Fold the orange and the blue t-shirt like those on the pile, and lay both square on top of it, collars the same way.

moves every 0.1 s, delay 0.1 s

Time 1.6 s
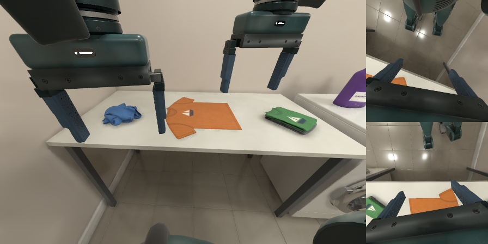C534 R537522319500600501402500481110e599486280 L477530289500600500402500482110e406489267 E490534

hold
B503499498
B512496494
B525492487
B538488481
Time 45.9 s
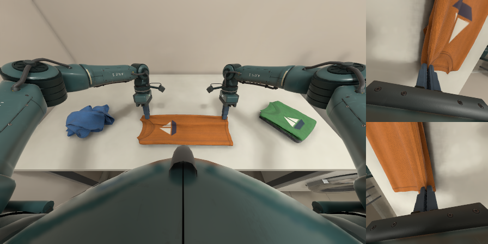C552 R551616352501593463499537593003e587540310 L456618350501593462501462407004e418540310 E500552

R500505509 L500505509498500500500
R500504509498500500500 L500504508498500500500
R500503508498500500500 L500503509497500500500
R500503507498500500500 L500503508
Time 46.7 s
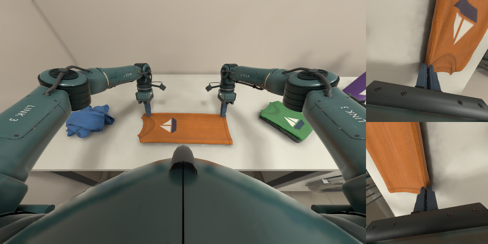C552 R551618357500591458499542591003e577545313 L456621356501591458501458409003e429545313 E500552

L500500500499500500500
hold
hold
hold
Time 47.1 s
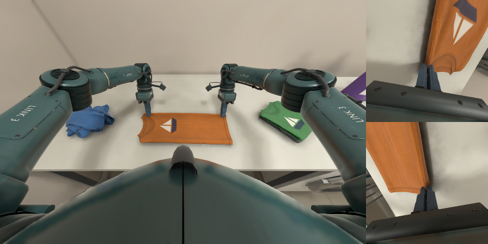C552 R551619357500591458499542591003e576546313 L456621356501591458501457409003e430546313 E500552

R500499500500500500510 L500500500500500500510
R500499500500500500518 L500499500500500500518
R500498501 L500498501
R500497501500500500517 L500497502500500500519
R500497502 L500497502
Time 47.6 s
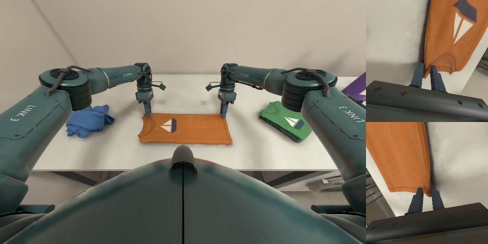C552 R551618357500591458499542591021e576545313 L456621356501591458501458409021e430545313 E500552

R500497502500500500508 L500497501500500500508
R499497503501500500500 L500497502501500500500
R499496503502500500506 L500496504502500500506
R500495505502500500500 L500495505502500500500
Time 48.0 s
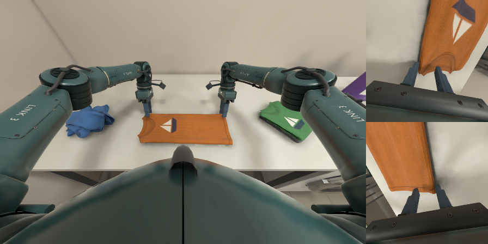C552 R551617358500591458499542591038e575545313 L456619357501591458501458409038e430545313 E500552

R501493507503500500503 L500493506503500500500
R500490509505500500500 L500490508505500500500
R500486510507500500503 L500486510507500500506
R500483509508500500500 L500482509508500500500
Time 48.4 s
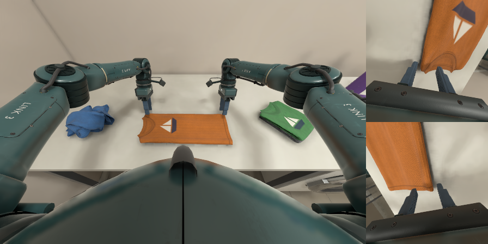C552 R551614361500593463499537593047e576542313 L456616359501593463501463407044e429542313 E500552

R500480508509500500500 L500480508509500500500
R500479503510500500500 L499479503510500500500
R500478498511500500500 L500478497511500500500
R500477492513500500500 L500477491513500500500
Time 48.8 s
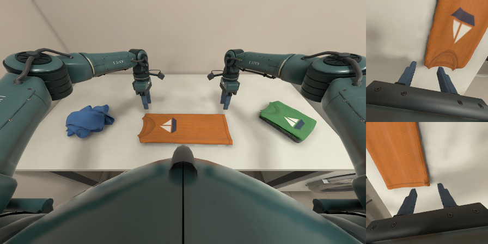C552 R551607364500596473499527596050e584535312 L455609363501596473501473404050e422535311 E500552

R499477489512500500500e530474484 L500477488512500500500
R499485491507500500500e517483490 L500486490507500500500
L501495496
hold
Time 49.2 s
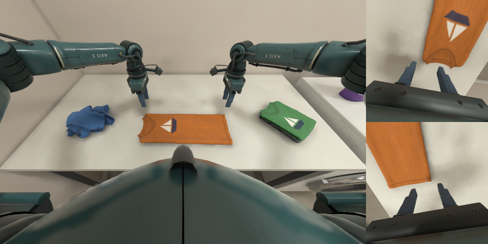C552 R551597361501600491499509600050e595526307 L455600359500600491501491400050e410526307 E500552

hold
R491500501501506500500 L504500491501507500500
R483500503502513500500 L507500481501514499500
R479500504502517499500 L509500478501517499500
